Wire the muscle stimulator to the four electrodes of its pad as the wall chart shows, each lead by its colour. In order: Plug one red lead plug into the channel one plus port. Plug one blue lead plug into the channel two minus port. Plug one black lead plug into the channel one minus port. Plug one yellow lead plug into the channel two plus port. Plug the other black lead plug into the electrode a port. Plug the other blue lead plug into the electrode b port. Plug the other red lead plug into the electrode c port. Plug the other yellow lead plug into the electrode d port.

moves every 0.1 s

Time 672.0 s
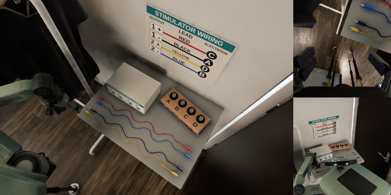C565 R401722337500600500597500475120e318680309

hold
B498498498
B494491492
B487482483
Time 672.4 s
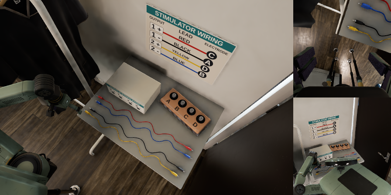C565 R405722335500600500597500474120e319680308

B480474475
B475468470
B472464466
B471462464
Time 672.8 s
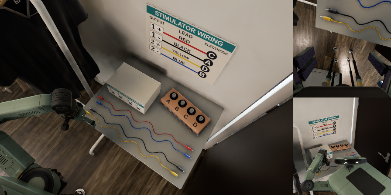C565 R426722318500600500594500465120e337680300

B472463465
B475467469
B480473474
B486481480
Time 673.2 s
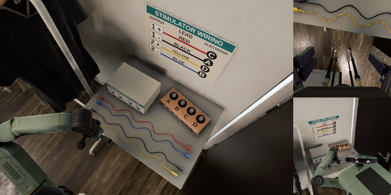C565 R446722299500600500591500458120e357680289

B492490489
hold
hold
hold
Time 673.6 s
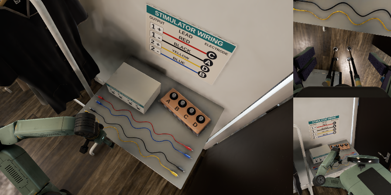C565 R448722297500600500590500456120e360680287

hold
hold
hold
hold
R498500509500495500460
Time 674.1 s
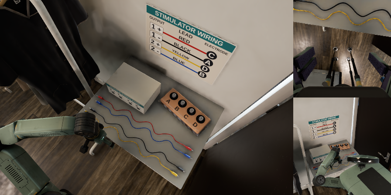C565 R448722297500600500590500457120e360680287

R497501518500490500460
R495501528500484500460
R495502533500481500460
R494502536500480500460
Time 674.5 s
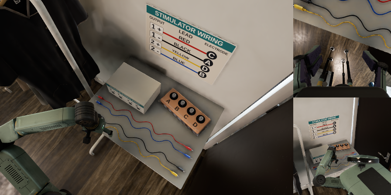C565 R446723309500600499598500479094e360680286

R494503536501480500460
R494503535501480500460
R494504536501479500460e504502505
R494505536501480500460e505510511
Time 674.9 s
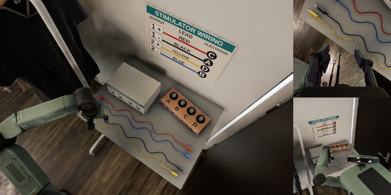C565 R443724324500600499600500508057e361679287

R494506535501480500466e506508510
R494507536501480500500
R494508536501479500500
R494509535501480500500
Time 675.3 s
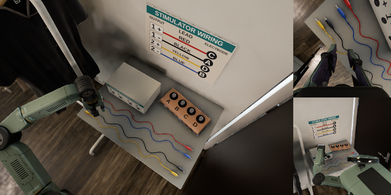C565 R440728339500600500593500536027e364682291

R495510534500480500500
R495512534501479500500
R495513532501480500500
R494515533501480500500
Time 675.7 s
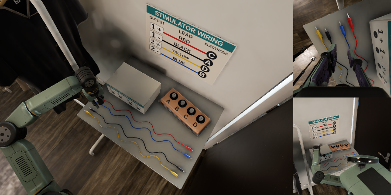C565 R438732352500600500579500562027e368683295

R495517532501480500500
R495519531501480500500
R495520528501480500500
R497521522501484500500
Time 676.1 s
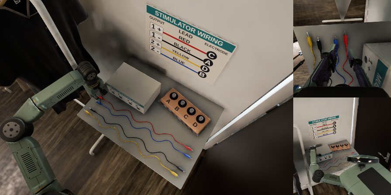C565 R435740365500600500558500582027e372686299

R498520514500488500500
R499513507500494500500
R500504502501498500500
hold
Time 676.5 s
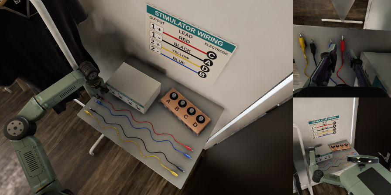C565 R435745367500600500551500586027e373689301

hold
R500500500
R501502501
R503503502
R503505503
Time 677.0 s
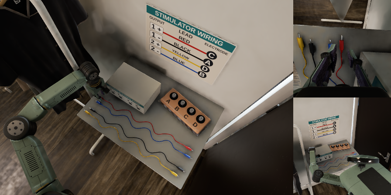C565 R436746368500600500552500586027e374689302

R502505502
R501506501
R500506500
R500506500
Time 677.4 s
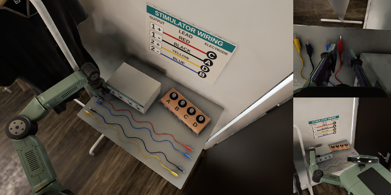C565 R436748368500600500552500586027e374690302

R500506500
R500506500
R500506500
R500506500
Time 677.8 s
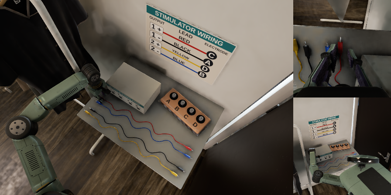C565 R436750368500600500552500586027e374691302

R500506500
R500506500
R500506500
R500506500
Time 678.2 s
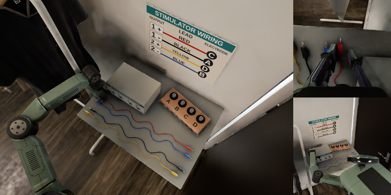C565 R436753368500600500552500586027e374693303

R500506500
R500500500
hold
hold
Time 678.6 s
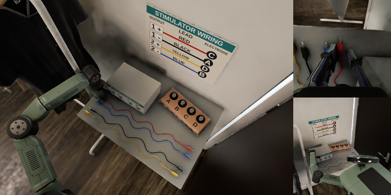C565 R436753368500600500552500586027e374693303

hold
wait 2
R500499501500500500472
hold
R500499500
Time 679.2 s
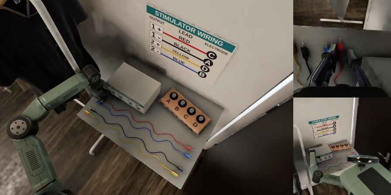C565 R436753368500600500552500586025e374692303

hold
hold
hold
hold
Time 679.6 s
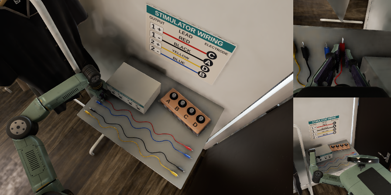C565 R436752368500600500552500586011e374692303

R500499500
R500492500500502501500
R500483499501506503500
R500476498501511506500
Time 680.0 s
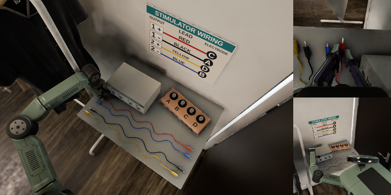C565 R436749368498600501554500584011e374691302

R500473496501515508500
R500473492501517509500
R501474488500518509500
R502479483498518507500
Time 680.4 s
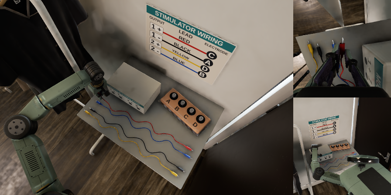C565 R436738365487599504572507569011e378683301

R503485479497518505500
R504492479496518503500
R505497481496519502500
R507502487496519501500
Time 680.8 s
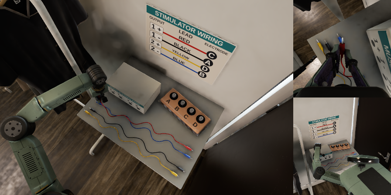C565 R438734357483598503587514547011e377681300

R508506494496519500500
R508508501496519498500
R507508505496519498500
R505507506497519497500
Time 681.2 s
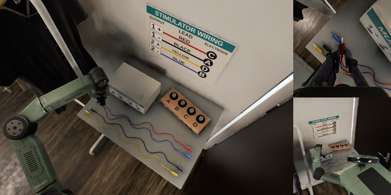C565 R441737356485599502597514521011e377684301

R505507506497520497500
R504507506498520497500
R505506506498519497500
R504505505498519497500
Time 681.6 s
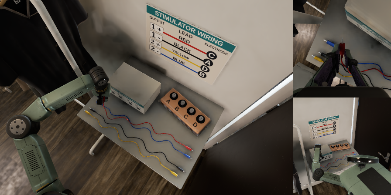C565 R443739359490599502599510493011e377688303

R503505505498519497500
R503505504498519497500
R503505504498519497500
R503505504498519496500
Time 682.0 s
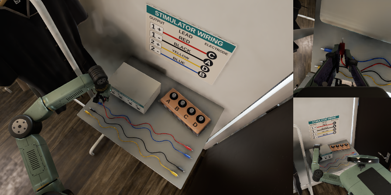C565 R444741361495600501594505465011e377692304

R503505504498518496500
R503505504499515497500
R504505504500511498500
R502504503500506499500
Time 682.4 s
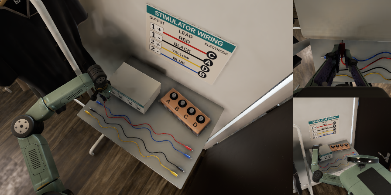C565 R445744362499600500584501446011e376696305

hold
hold
hold
R501499501
R502499502
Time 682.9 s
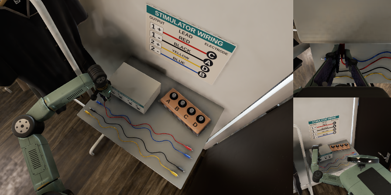C565 R445744363500600500583500444011e377696306

R503499504
R504500505
R504500505
R504500505
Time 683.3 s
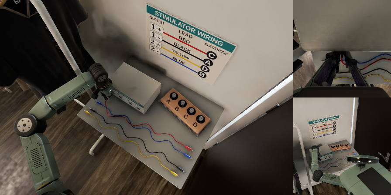C565 R447744365500600500583500444011e379696307

R504500506
R505500507
R507500510
R507500511
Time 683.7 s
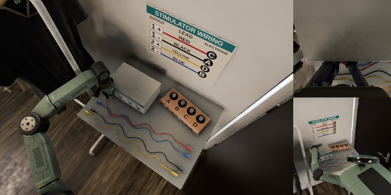C565 R448744367499600499583500444011e382696308

R506500509
R504500506
R501500502
R499500499
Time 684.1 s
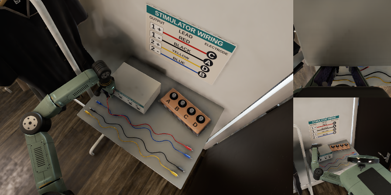C565 R449744368499600499583500444011e383696309

hold
R499499499
hold
hold
R499499499500500500517
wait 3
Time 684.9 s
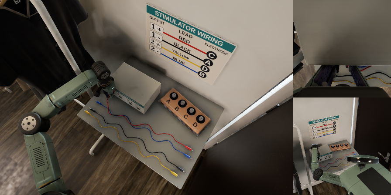C565 R449744368500600500583500445011e382696308

hold
R499499499
hold
hold
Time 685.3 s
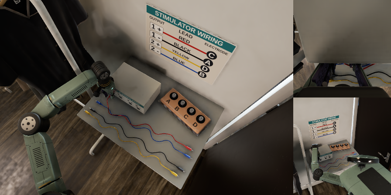C565 R449744368500600500583500445028e382696308

hold
hold
R500496499
R499488498500498500500
R498483497500492500500
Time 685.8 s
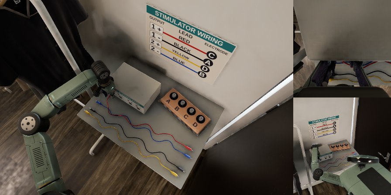C565 R449743367500600500583500445028e382695308

R497484497501486501500
R497488497501483501500
R497489497501482501500
R496489497501481500500
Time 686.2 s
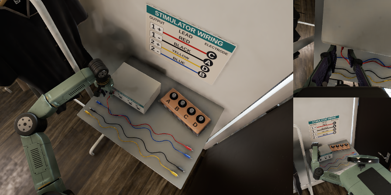C565 R447736366498600501594502466028e382691306

R496489496501481500500
R495489496501481501500
R494490495500481501500
R493492494500481501500
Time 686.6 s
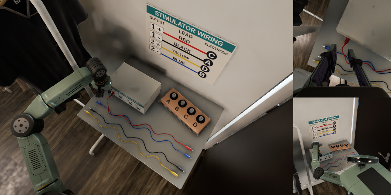C565 R445731364497600502600503493028e380687304

R492493493501481500500
R492493492501481500500
R491495491500481500500
R490497491500481501500
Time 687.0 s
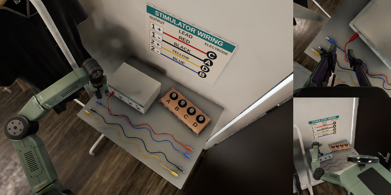C565 R442729361496600502598503520028e377684301

R489498492500481500500e490491490
R488500492500481500500
R488502492500482500500
R489505494500482500500
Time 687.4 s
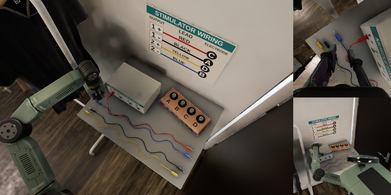C565 R437729357496600502589503546028e373681298

R490509498500481499500
R492512502500481499500
R495515504500481499500
R497517505500481499500
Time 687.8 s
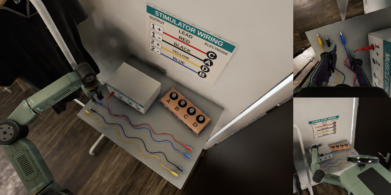C565 R434732357496600501576502565028e370682296

R498518504500481498500
R498518503500483497500
R499517502500487497500
R500513501500492498500
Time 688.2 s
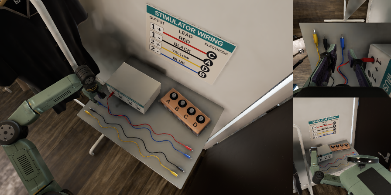C565 R433740359499600500557500582028e368685296

hold
R500501500
hold
R500500500
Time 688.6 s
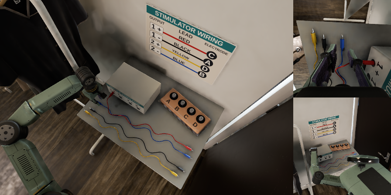C565 R433742359500600500553500585028e368686296

R500506500
R500515500500499501500
R500521500
R500521500
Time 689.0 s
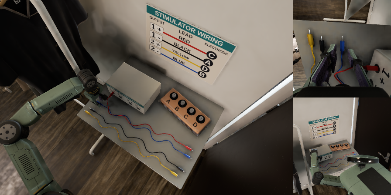C565 R433748359499600500552500585028e368688297

R500516500
R500510500
R500505500
hold
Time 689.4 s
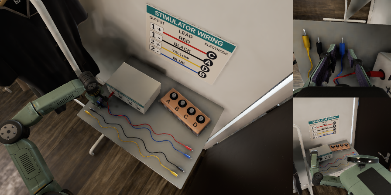C565 R433752359500600500552500585028e367690298

hold
hold
R500500500500500500472
hold
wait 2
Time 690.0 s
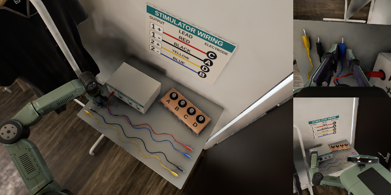C565 R433752359500600500552500585015e367690298

hold
hold
hold
hold
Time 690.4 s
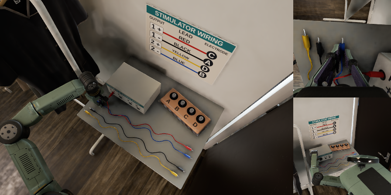C565 R433752359500600500552500585011e367690298

R501495500500502500500
R502485499500505500500
R505477496500510500500
R509474493500516500500
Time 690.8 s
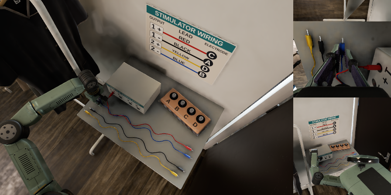C565 R434749359500600500556500583011e368688297

R514475489500519500500
R518479487499520500500
R520483484499521500500
R522487483500521500500
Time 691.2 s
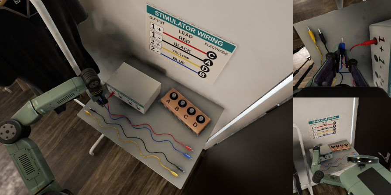C565 R441738353500600500579500562011e370685298

R523490482500521500500
R524493482500520500500
R525495482499520500500
R525496481499521500500
